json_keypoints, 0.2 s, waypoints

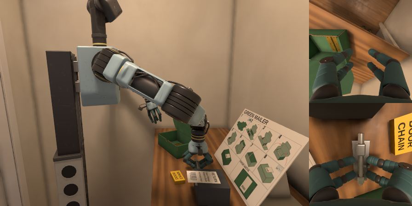R 440 -206 806, 0 0 -100, -92 40 0, 20, tips 19 -17 109, 19 19 109, -19 19 109, -19 -18 109. L 394 244 916, 27 -14 -95, -8 98 -17, 34, tips 19 25 131, 19 -25 131, -19 -25 131, -19 25 131. Base. Camera 19 -887 1260, 30 94 -19, 95 -31 -1
{"right": {"points": [439.8, -205.5, 926.4, 458.5, -214.1, 806.5, 421.6, -197.9, 806.3], "thumb": [18.6, -17.2, 108.7], "index": [18.6, 19.2, 109.1], "middle": [-18.6, 18.8, 109.1], "ring": [-18.6, -17.6, 108.8]}, "left": {"points": [361.1, 260.8, 1029.8, 391.9, 270.7, 911.1, 396.2, 217.7, 920.1], "thumb": [18.6, 25.2, 131.1], "index": [18.6, -25.0, 131.1], "middle": [-18.6, -25.3, 131.4], "ring": [-18.6, 24.9, 131.0]}, "base": [0.0, 0.0, 0.000]}

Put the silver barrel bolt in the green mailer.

{"right": {"points": [448.9, -177.0, 1006.4, 460.4, -183.8, 886.4, 438.3, -171.1, 886.3], "thumb": [18.6, -11.0, 104.6], "index": [18.6, 8.5, 102.9], "middle": [-18.6, 8.1, 102.7], "ring": [-18.6, -8.4, 103.5]}, "left": {"points": [362.0, 261.1, 1029.5, 392.4, 271.2, 910.7, 396.8, 217.8, 919.7], "thumb": [18.6, 24.4, 131.2], "index": [18.6, -25.3, 131.2], "middle": [-18.6, -25.2, 131.4], "ring": [-18.6, 24.8, 131.2]}, "base": [0.1, 0.4, 0.001]}
